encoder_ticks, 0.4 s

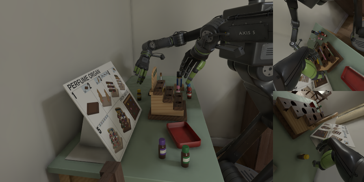R joints 65 55 -75 96 97 -45 -65, 532 -192 906, 40 2 -92, 6 100 4, 40, tips 15 19 125, 23 74 125, 6 74 125, -10 40 66, -22 39 59. L joints 89 72 -93 131 109 -46 -68, 356 146 993, 39 -17 -90, 33 94 -3, 53, tips 15 -13 125, 21 -81 126, 4 -80 125, -12 -81 122, -27 -83 109. Torso joints 431. Base. Camera 594 846 1185, -4 -95 -31, -100 5 -4
2791,2675,1199,3135,3149,1535,1312,40,15,19,125,23,74,125,6,74,125,-10,40,66,-22,39,59,3066,2865,990,3538,3289,1523,1278,53,15,-13,125,21,-81,126,4,-80,125,-12,-81,122,-27,-83,109,431,0,0,2048

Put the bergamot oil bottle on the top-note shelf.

2771,2660,1201,3093,3168,1517,1204,41,15,19,125,23,74,125,6,74,125,-10,41,66,-21,39,59,3066,2865,990,3538,3288,1523,1279,52,15,-13,125,21,-81,126,4,-81,125,-12,-81,122,-27,-83,109,431,0,0,2048
